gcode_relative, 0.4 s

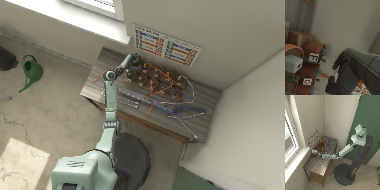R 759 84 163, 37 -87 -33, 93 37 7, 12, tips 22 34 129, 23 78 130, 8 53 90, -13 48 80. Base. Camera 231 -148 1519, 22 10 -97, 38 -92 0

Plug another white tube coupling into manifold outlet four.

G91 G1 X-12.6 Y-1.5 Z28.4 A5.8 B-4.1 C-4.8 S25.4
M100 (thumb) -0.5 -10.3 1.7
M100 (index) -1.8 10.6 0.5
